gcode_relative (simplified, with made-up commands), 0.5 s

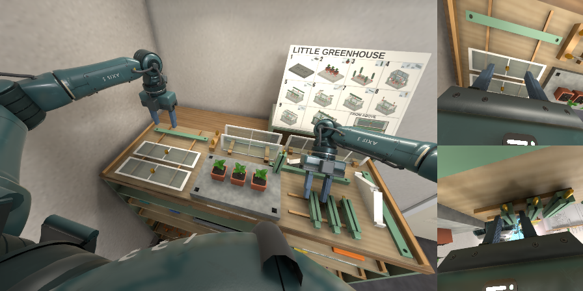R 413 -202 48, -71 0 -71, 0 -100 0, 37. L 513 348 148, 0 0 -100, 0 -100 0, 64. Base. Camera 108 22 492, 69 20 -70, 27 -96 0

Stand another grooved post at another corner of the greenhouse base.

T1 G91 G1 X0.1 Y0.1 Z-8.5
